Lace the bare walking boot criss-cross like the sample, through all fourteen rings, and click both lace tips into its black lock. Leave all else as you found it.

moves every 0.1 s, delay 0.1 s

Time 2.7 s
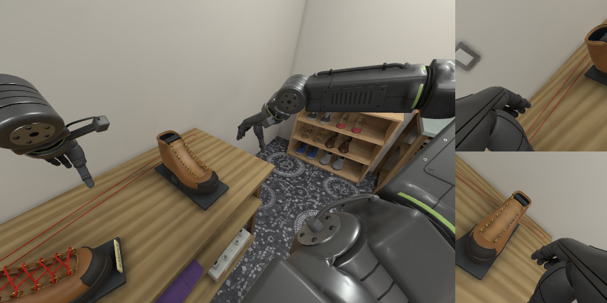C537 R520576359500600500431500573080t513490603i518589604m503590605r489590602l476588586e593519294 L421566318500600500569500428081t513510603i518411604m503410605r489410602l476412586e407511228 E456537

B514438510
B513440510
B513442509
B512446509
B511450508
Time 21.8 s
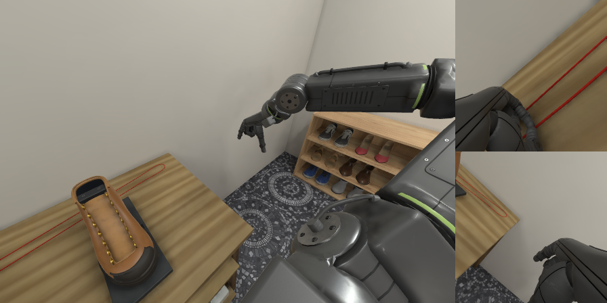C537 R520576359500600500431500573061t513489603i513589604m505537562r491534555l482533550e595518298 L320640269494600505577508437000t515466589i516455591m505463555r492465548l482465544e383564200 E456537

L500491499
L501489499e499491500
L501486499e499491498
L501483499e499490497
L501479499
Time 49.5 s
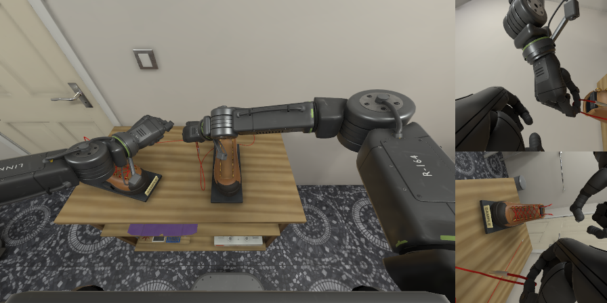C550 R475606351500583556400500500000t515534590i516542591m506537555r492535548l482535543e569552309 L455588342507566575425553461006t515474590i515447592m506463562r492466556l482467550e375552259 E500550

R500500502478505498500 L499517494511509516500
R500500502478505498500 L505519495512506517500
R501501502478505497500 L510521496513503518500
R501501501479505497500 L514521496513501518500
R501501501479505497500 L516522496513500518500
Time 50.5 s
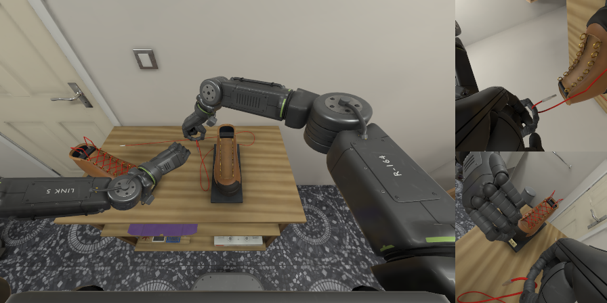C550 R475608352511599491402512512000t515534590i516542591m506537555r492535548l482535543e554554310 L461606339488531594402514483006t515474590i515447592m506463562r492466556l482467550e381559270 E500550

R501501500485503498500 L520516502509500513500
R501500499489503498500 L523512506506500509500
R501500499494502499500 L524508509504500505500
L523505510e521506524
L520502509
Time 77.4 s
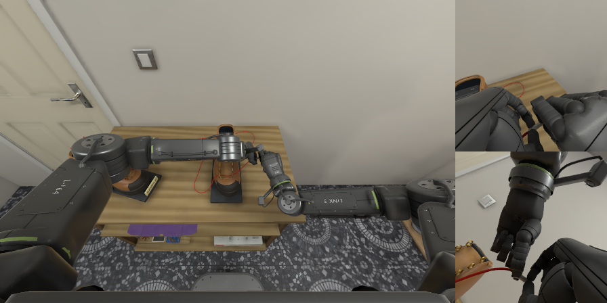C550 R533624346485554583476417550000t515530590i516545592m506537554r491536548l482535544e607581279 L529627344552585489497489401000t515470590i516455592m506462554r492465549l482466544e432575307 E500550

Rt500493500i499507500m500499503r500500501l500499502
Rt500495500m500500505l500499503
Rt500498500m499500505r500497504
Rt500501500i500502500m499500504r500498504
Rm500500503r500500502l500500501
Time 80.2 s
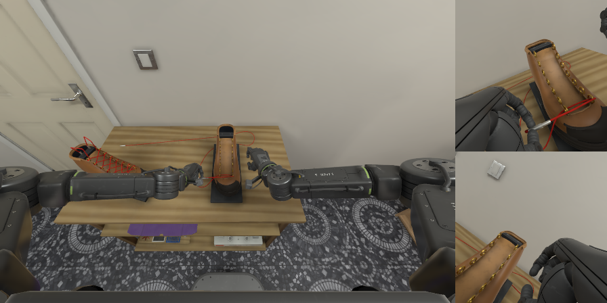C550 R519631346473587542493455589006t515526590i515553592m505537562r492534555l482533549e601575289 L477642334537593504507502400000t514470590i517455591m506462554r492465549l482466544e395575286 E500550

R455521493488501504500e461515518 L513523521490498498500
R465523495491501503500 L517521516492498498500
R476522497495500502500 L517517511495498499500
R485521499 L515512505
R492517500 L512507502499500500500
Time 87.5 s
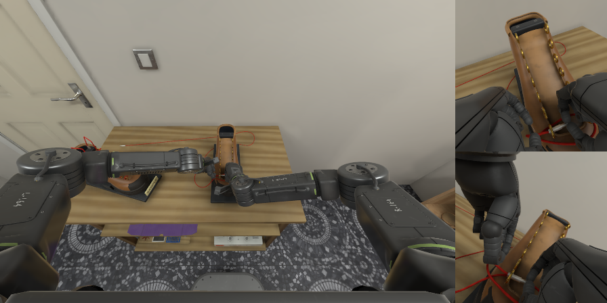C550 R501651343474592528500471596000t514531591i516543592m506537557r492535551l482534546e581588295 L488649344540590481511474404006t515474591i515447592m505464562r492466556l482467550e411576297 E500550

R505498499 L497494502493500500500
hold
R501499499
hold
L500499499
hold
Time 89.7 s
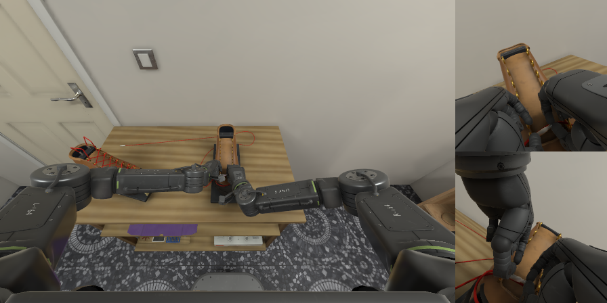C550 R502651344474584547495451587000t514531591i516543592m506537557r492535551l482534546e582592292 L496649343541591508501508400006t515474591i515447592m505464562r492466556l482467550e411584294 E500550

hold
L501501499
L502502499501501500500
L502504499e504500503
L503505499501501501500e505500503
L503506500
L503506500500501501500
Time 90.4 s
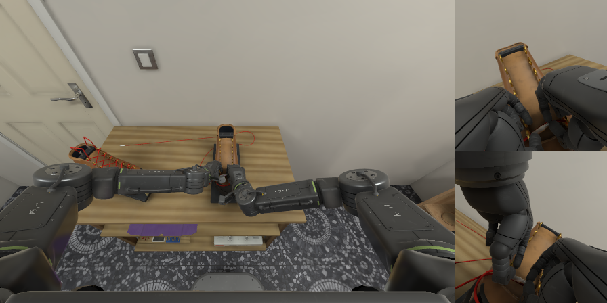C550 R502651344474585547495451587000t514531591i516543592m506537557r492535551l482534546e582591292 L496651343541591508500508400006t515474591i515447592m505464562r492466556l482467550e412584294 E500550

L502505500
L502503499
hold
hold
hold
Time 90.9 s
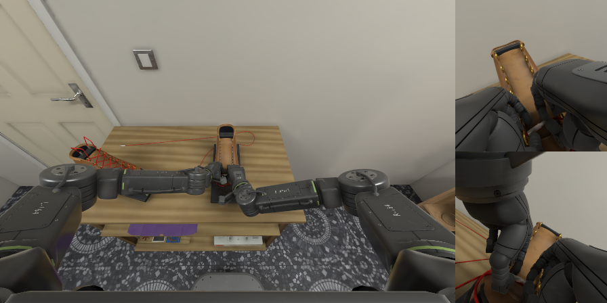C550 R502651344474584547495451587000t514531591i516543592m506537557r492535551l482534546e582592293 L497653344540591508500509400006t515474591i515447592m505463562r492466556l482467550e414586295 E500550

R501499500 L501500499
R501498500
R501497499 L501499499
R500497499
R500497499 L501498499
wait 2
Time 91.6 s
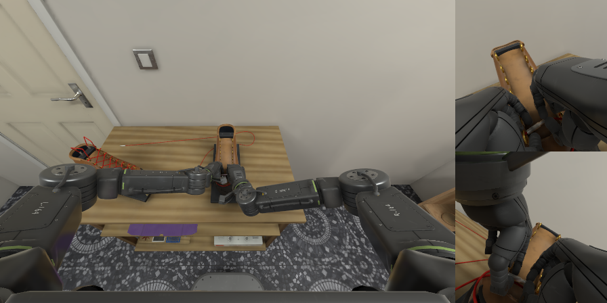C550 R502650344474585547495451587000t514531591i516543592m506537557r492535551l482534546e583591293 L497653343540591508500508400006t515474591i515447592m505463562r492466556l482467550e413585294 E500550

hold
Lt500498500i500503500
Lt500496500i501505500
Lt500496500
Lt500497500i501505500
Lt500498500i500505500
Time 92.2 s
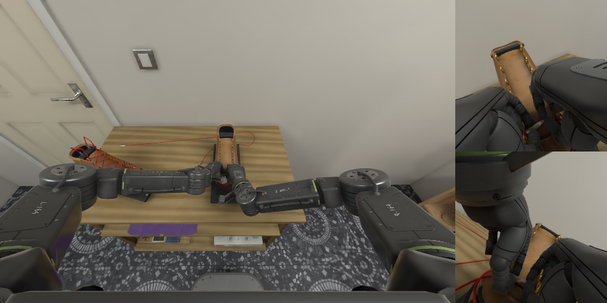C550 R502650344474585547495451587000t514531591i516543592m506537557r492535551l482534546e582591293 L498652343540591507500508400000t515470591i516452592m505463562r492466556l482467550e413585295 E500550

Lt500497500i500505500
Lt500500499i500501499
Lt501498497i501503497m500500498r500500498l500500499
Lt501497497m500500497l500500498
Lt500496498i500504498r500500497l501500498
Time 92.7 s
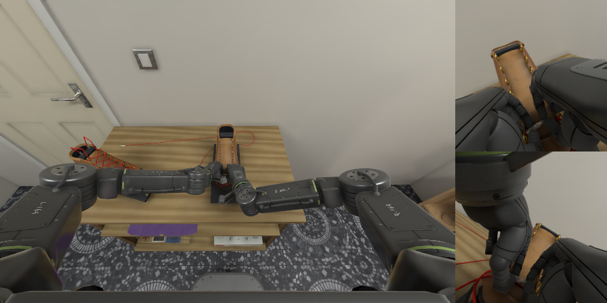C550 R502650344474585547495451587000t514531591i516543592m506537557r492535551l482534546e582591293 L497652343540591507500508400000t515470590i516454591m505463561r492466555l482467550e413585295 E500550

Lm500500497l501500498
Li501504499r500500498l501500498
Rt502503499 Lm500500497r500500498l500500498
Lr500500498l500500498
Rt501502499i500498499
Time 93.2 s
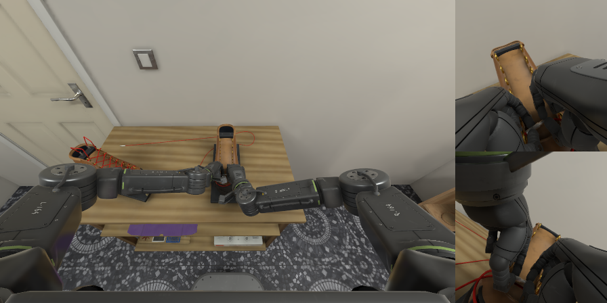C550 R502650344474585547495451587000t515531591i516543592m506537557r492535551l482534546e583591292 L497652343540591507500508400000t515469590i516455592m505463557r492467551l482467546e413585295 E500550

Rt500501500i500499500 Lm500500498r500499498l500499498
Rt499500500i500501500
Rt500499500i500502500
Rt500498500i500503500
Rt500497499i500503500 Lm500499499r499499499
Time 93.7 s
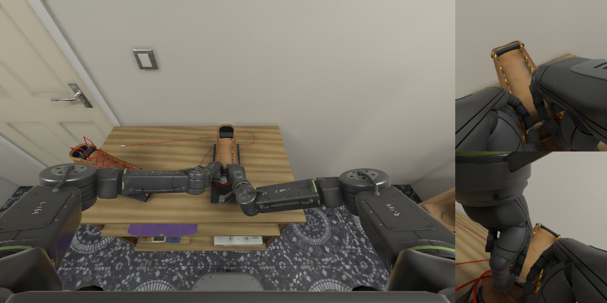C550 R502650344474585547495451587000t515530591i516544592m506537557r492535551l482534546e583591292 L497652343540591507500508400000t515469590i516455592m505463555r492466549l482466544e413585295 E500550

Rt500493501i499507500m500500501r500500501l500500501
Rt500493500i499508500m500500503r500500502
Rt500496500i499506500m500500504r500499502l500499502
Rt500500499r500499502l501499502
Rt500503500m500500502r500500502l501499502
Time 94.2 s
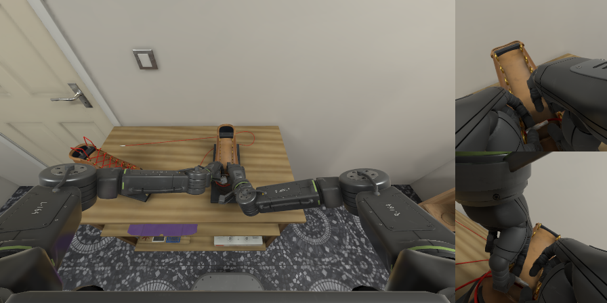C550 R502650344474585547495451587009t515523591i515553592m506537561r492534553l482533548e582591293 L498652343540591507499508400000t514469590i516455592m505462554r491465548l482466544e413585295 E500550

Rr500500502
Rl500500501
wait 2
R500500499500501500500
R499501499500502500500
R498502498499503500500
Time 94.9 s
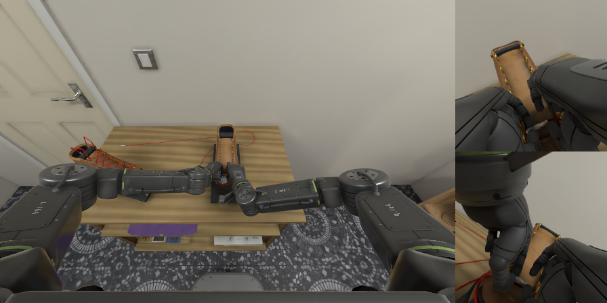C550 R502650344474585547495451587006t515526591i515553592m506537562r492534555l482533550e582591292 L497652343540591507500508400000t514469590i516455592m505462554r491465548l482466544e413585295 E500550

R498503498499504499500
R498503499e492501503
R498502499500502499500
R499500499 Lt501497500i500504497
R500499499500501500500
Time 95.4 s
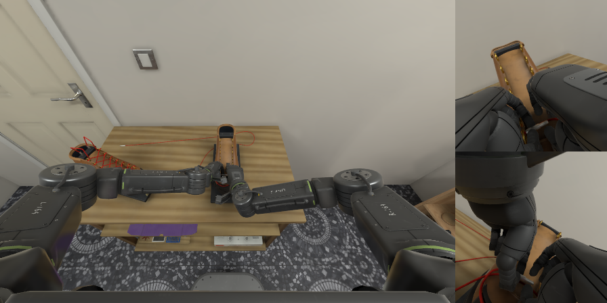C550 R501651344477585547499451587006t515526591i515553592m506537562r492534555l482533550e580592293 L498652343540591507500508400000t514469590i516455592m505462554r491465548l482466544e413585295 E500550

hold
hold
Lt501495498
Rt500501500i500497500
R500500498t500503500i501494500
Rt500503500
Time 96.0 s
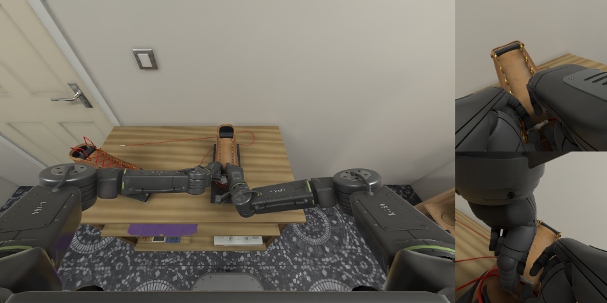C550 R502651344477585547499452587006t515526591i515553592m506537562r492534555l482533550e579592293 L498652343540591507500508400000t515469591i516455591m505462554r491465548l482466544e413585295 E500550

R500499497t500503500i501494500
Rt500503499i501494499
hold
Rt500503500i500497499
Rt500503500i499500500
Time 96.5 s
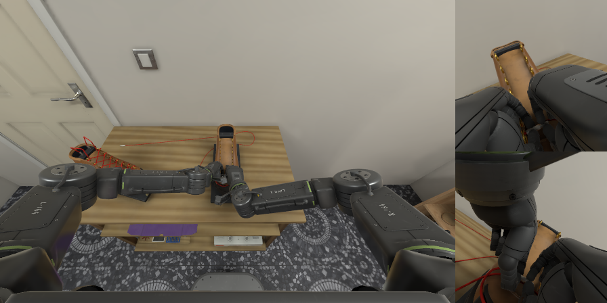C550 R501651343477585547499452587000t515530590i516544592m506537562r492534555l482533550e580592293 L498652343540591507499508400000t515469591i516455591m505462554r491465548l482466544e413585295 E500550

Rt500504500
Rt500501499i500497499 Lt501497498i501503499
Rt500502498i501494497m500500498r500500498l500500498 Lt500499500i500501500
Rm500500497l501500498 Lt500501500i500499500
Rt500504498r500500497 Lt500501500
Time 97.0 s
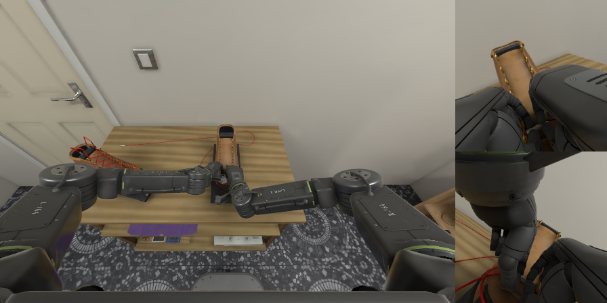C550 R501651343477585547499452587000t515531591i516543592m506537561r492534555l482533550e580592293 L498652343540591507500508400000t515470591i516455591m505462554r491465548l482466544e413585295 E500550

Rm500500497l501500498 Lt500502499i500498499
Rr500500498 Lt500502500i499497500
Rm500500497r500500498l500500498 Lt500504500i499494500m500500501r500500501l500500501
Lt500503500m500501504r500501504l500501503
Rm500500497r500500498l500501498 Lt500501499m500500505r500500503
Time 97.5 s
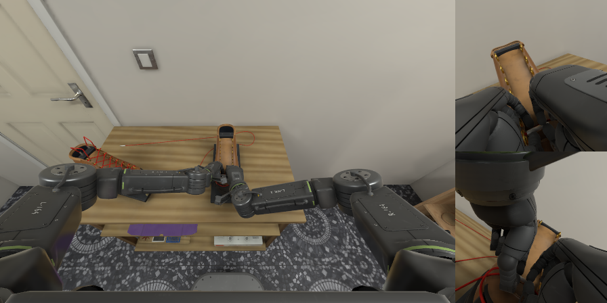C550 R501651343477585547499452587000t515531591i516543592m506537557r492534551l483533546e580592293 L498652343540591507500508400004t514473591i515451591m505462554r491465549l482466544e413585295 E500550

Lm500500505r500500503l500500503
Li500499501m500500502r500500503
Lm500500502r500500502
Rr500501499l500501499 Lm500500502r500500502l500500501
hold
hold
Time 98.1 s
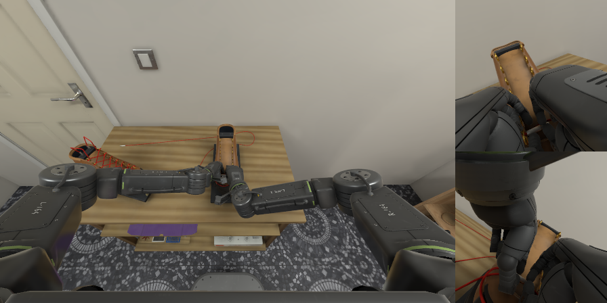C550 R501651343477585547499452587000t515531591i516543592m506537554r492534549l482534544e580592293 L498652343540591507500508400006t514474590i515447592m505463561r491466555l481466549e413585295 E500550

Lm500500501r500501501l501500501
Rt500505497r499501499 L500499499
L499497499
L498494498m500500501l500501500
L497491498
L496490498498500500500l500501500
L494489499495500500500
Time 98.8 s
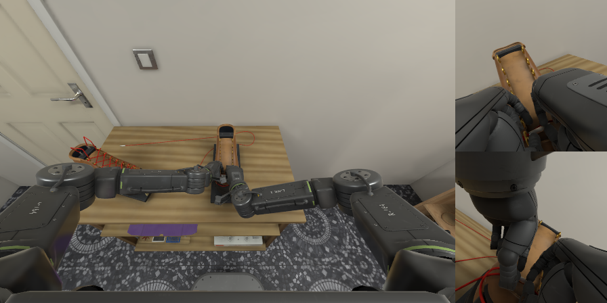C550 R501651343477585547499452587000t514531591i516543592m506537554r491535548l482535544e580592293 L497651343540591507499508400006t514474590i515447592m505463562r491467556l482467550e412585294 E500550

L492489500492500500500
L489490500490500500500
L487492502489500500500
L486495503489501500500
L486497504489501500500e497480506
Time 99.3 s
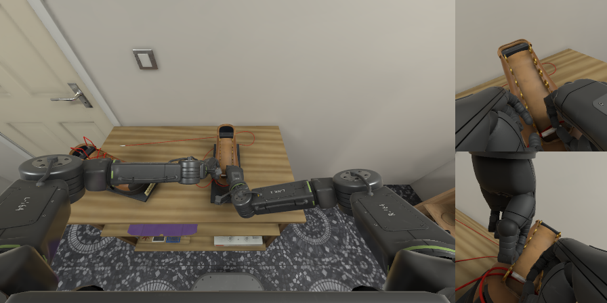C550 R501651343477585547499452587000t514531591i516543592m506537554r491535548l482535544e580592293 L493647343540591497500497400006t514474590i515447592m505463562r491467556l482467550e409578296 E500550

L488498503491500500500e498483505
L491498502494500500500e499487504
L495499500
hold
hold
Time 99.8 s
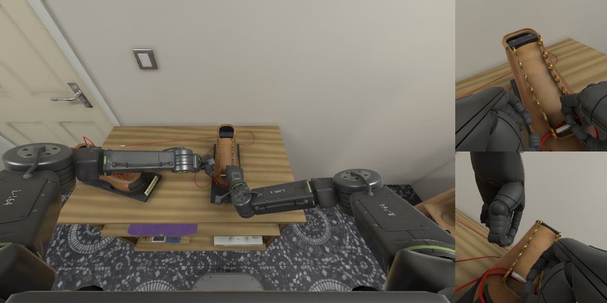C550 R501651343477585547499452587000t514531591i516543592m506537554r491535548l482535544e580592293 L488646344541590486499485401006t514474590i515447592m505463562r491467556l482467550e408571297 E500550

hold
hold
hold
L501500499
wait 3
R502498500499498499500 L500498499
R504497501497496498500 L499496499
R506495503496493497500 L497494499
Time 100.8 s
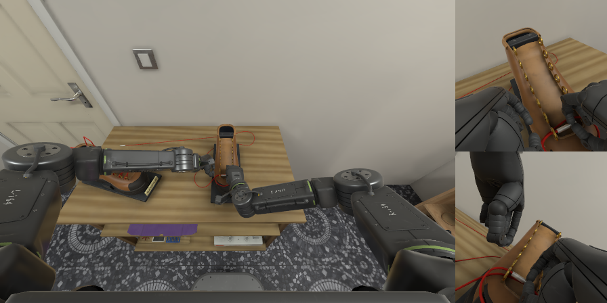C550 R502651343477586546498452588000t514531591i516543592m506537554r491535548l482535544e580592293 L488646345540590485499484401006t514474590i515447592m505463562r491467556l482467550e408571297 E500550

R507494503495491496500 L497493499
R508493504494490495500 L496492499
R508493504493491494500 L495491499500500499500
R507493505492491492500 L493489499
R507492505492492490500e501471513 L492488498500500498500
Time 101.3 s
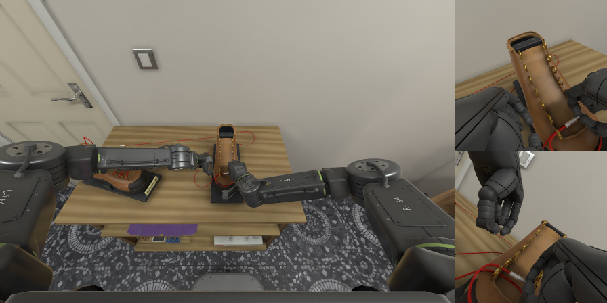C550 R505649345478591535483461590000t515531591i516543592m506537554r491535548l482535544e585585295 L486643345541590485499484401006t514474590i515447592m505463562r491467556l482467550e406570297 E500550

R506491506492493487500 L492486498500500497500
R506490506492494485500 L491485498500500496500
R507487508491495484500t501504499 L491483499500501497500
R509484510491496483500 L491481499499502497500
R511480511493498483500 L491479500499503498500
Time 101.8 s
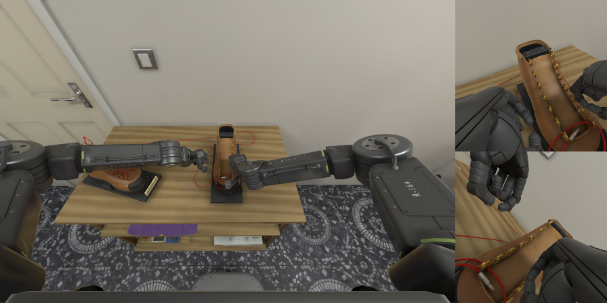C550 R508645348495598521467478592000t514533590i516542591m506537554r491535548l482535544e584572301 L482636344545588485498484401006t514474590i515447592m505463562r491467556l482467550e401566294 E500550

R514476509495499482500e486463512 L492478501499504499500
R515471504499501482500 L493477502498506500500
R516466498504502482500t500502499i500498499 L495476504497507502500e502475505
R516463492508503482500m500500501r500500501l500500501 L497474506497508503500
R517460490510503483500m500500502r500500502l500499502 L498474506497509504500
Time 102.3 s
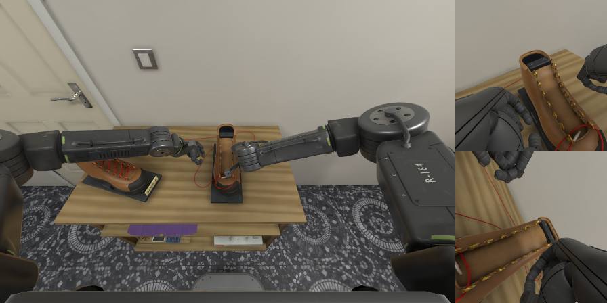C550 R515633350522596518463490593000t514533590i516542591m506537554r491535548l482535544e580556305 L479626346543588479490481402006t514474590i515447592m505463562r491467556l482467550e398558292 E500550

R519456492511500485500t501502499e504469498 L499474507497509504500
R522452496511496488500m499500502r500500502e512466494 L500474507496510504500e508484505
R525448501511492491500e524463487 L502476507497510502500e508488507
R528444505510489494500m500500501e534463480 L504477506497509500500
R531444507509487495500e540465473 L505481505497508499500
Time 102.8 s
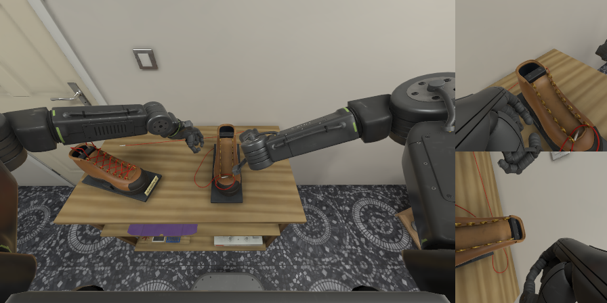C550 R525612349538586535456483588000t515533590i516542591m505537556r491535551l482534546e584542303 L478615349535588469477476406006t514474590i515447592m505463562r491467556l482467550e401549295 E500550

R531443508507488496500t500501499e542467468 L506481505497508497500
R532443508506490497500e539471465 L508485505498507495500
R533444508504494498500e536474463 L510488504498506492500
R535445508502497499500e533477462 L512491503498506490500
R536445508e528480463 L512492503498505489500
